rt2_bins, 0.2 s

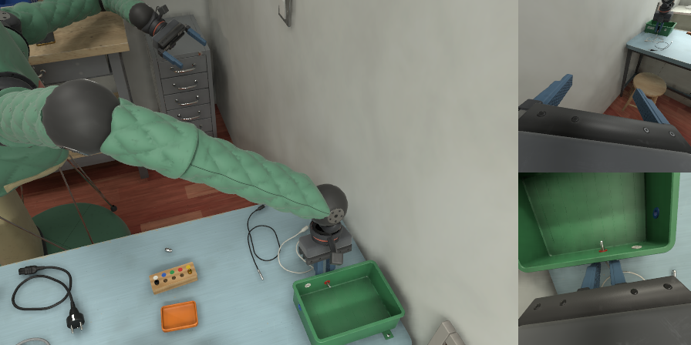R 639 -863 37, -3 -21 -98, -100 8 1, 17. L 625 -33 194, 50 -78 -37, -86 -44 -25, 110. Camera 251 -1296 936, 31 63 -71, 90 -44 1

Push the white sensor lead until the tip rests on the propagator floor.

0 128 132 126 124 128 126 207 128 128 128 128 128 128 0
